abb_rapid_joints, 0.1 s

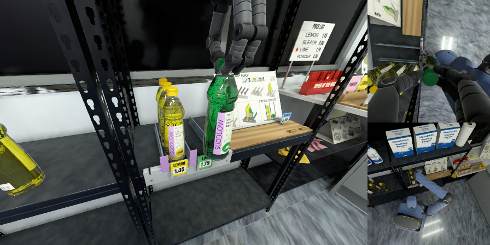R joints 168 17 -114 108 -74 72 -41, 453 5 333, -4 -2 -100, -83 -56 4, 20, tips 0 -22 176, 15 19 177, -15 22 178. Torso joints 267. Base. Head 14 29. Camera 141 20 350, 85 22 -48, 25 -97 0
MoveAbsJ [167.6,17.2,-113.8,107.8,-74.4,72.2,-40.8], vmax, fine, tool0;
g_MoveTo 20.2;
Set_thumb [0.0,-22.1,175.8];
Set_index [15.2,19.4,177.3];
Set_middle [-15.2,21.9,177.6];
Set_torso [267.1];
Set_base [0.0,0.0,0.0];
Set_head [14.3,28.6];

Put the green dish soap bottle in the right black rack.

MoveAbsJ [166.6,14.4,-115.7,104.1,-73.7,71.9,-41.9], vmax, fine, tool0;
g_MoveTo 5.2;
Set_thumb [0.0,-0.5,166.6];
Set_index [15.2,5.1,171.9];
Set_middle [-15.2,1.2,168.9];
